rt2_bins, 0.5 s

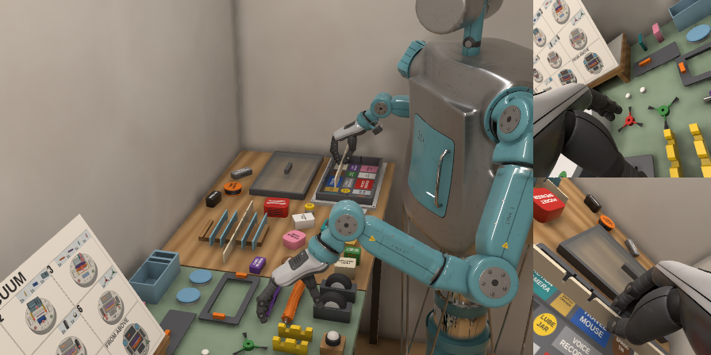R 162 -522 864, 5 -3 -100, 88 -47 6, 0, tips 15 39 124, 24 53 126, 6 54 125. L 524 239 907, 0 0 -100, -100 0 0, 96, tips 15 12 123, 21 -106 124, 4 -106 125. Base. Camera 758 1203 1668, -18 -89 -43, -98 21 -3

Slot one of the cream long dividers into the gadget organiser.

0 126 128 122 125 127 127 255 128 128 128 128 128 128 128 128 128 128 128 128 128 128 128 0 128 128 128 128 128 128 128 128 128 128 128 128
